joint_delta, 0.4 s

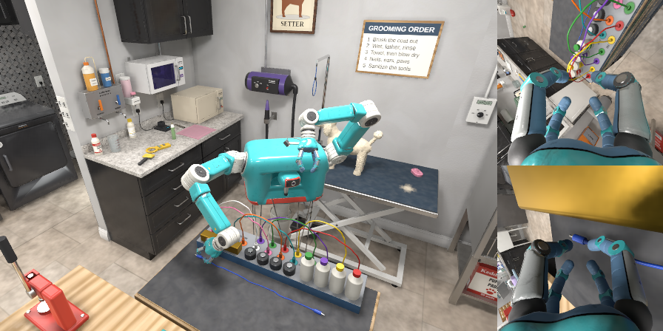R joints 97 59 -117 88 102 -96 29, 419 -431 958, -42 -50 -76, 87 4 -50, 32, tips 0 -23 123, 23 0 123, 0 23 123, -22 0 123. L joints 148 46 -89 102 -67 77 -59, 374 12 1330, 59 -11 -80, -69 -58 -43, 44, tips 0 29 123, 29 0 123, 0 -29 123, -29 0 123. Torso joints 468. Base. Camera 1381 -332 1923, -87 9 -48, 11 99 -1

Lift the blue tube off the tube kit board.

R489528474529480534502501t500500500i501500500m500500500r499500500 L499501500502499499501501t500500500i500500500m500500500r500500500 T501 B500500500
